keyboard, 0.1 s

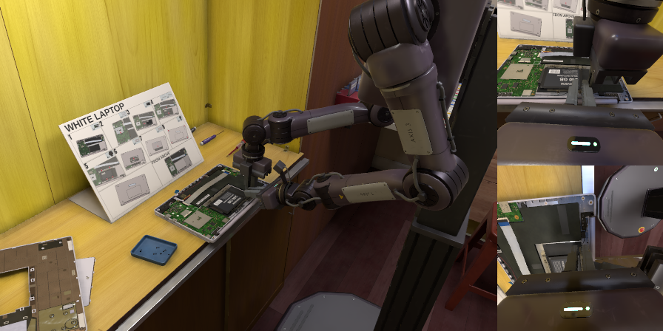R 41 706 971, 0 100 0, 84 0 -54, 8. L 39 690 936, -72 41 56, 61 0 79, 7. Base. Camera 1501, 3 54 84, 100 -5 0

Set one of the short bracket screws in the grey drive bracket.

-
